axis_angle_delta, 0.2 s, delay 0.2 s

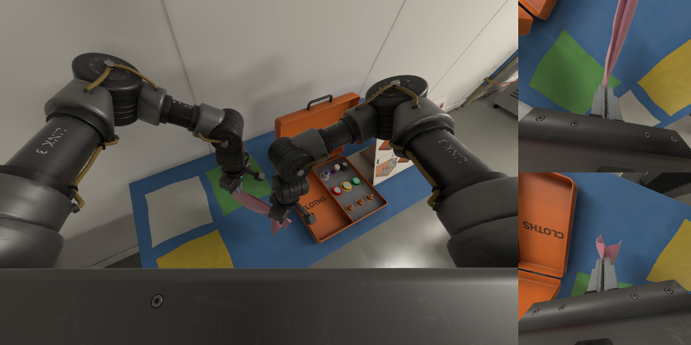R 351 -75 176, 0 -1 -100, -84 55 0, 2. L 450 78 177, 0 0 -100, -84 54 0, 3. Base. Head 0 57. Camera 120 4 801, 54 0 -84, 0 -100 0

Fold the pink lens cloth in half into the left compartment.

right position: 0.0 -0.3 0.0; rotation: 0.33 0.03 -0.94 0.4; gripper: 0.1
left position: 0.0 -0.3 0.1; rotation: 0.33 0.02 -0.95 0.5; gripper: 0.1
base: 0.0 0.0 -10.6
